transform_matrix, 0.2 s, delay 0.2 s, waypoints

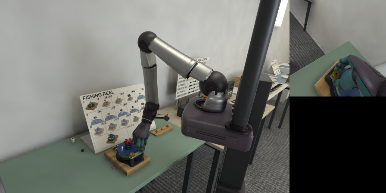R 352 48 105, 0 5 -100, 6 100 5, 20, tips 14 29 124, 24 64 125, 6 63 125, -10 40 64, -21 40 57. Base. Camera 17 857 732, 36 -86 -35, -91 -41 6
matrix: -0.998 0.062 0.003 0.352 0.062 0.997 0.046 0.048 0.000 0.046 -0.999 0.105; gripper: 0.020; thumb: 0.014 0.029 0.124; index: 0.024 0.064 0.125; middle: 0.006 0.063 0.125; ring: -0.010 0.040 0.064; little: -0.021 0.040 0.057
base: 0.000 0.000 0.000

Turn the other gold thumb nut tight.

matrix: -0.531 0.846 0.036 0.351 0.847 0.530 0.029 0.048 0.005 0.046 -0.999 0.106; gripper: 0.004; thumb: 0.017 0.042 0.121; index: 0.023 0.061 0.124; middle: 0.006 0.059 0.124; ring: -0.010 0.040 0.059; little: -0.021 0.040 0.054
